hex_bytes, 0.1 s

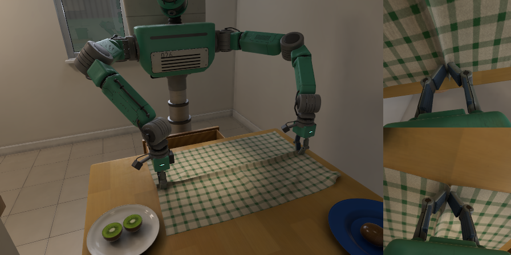R -126 556 686, 0 100 0, -31 0 95, 4. L 440 556 878, 0 100 0, -32 0 95, 4. Base. Camera 675, -2 44 90, 100 4 0

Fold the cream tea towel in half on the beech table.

800800800800800800FFF800800800800800800F54800800800
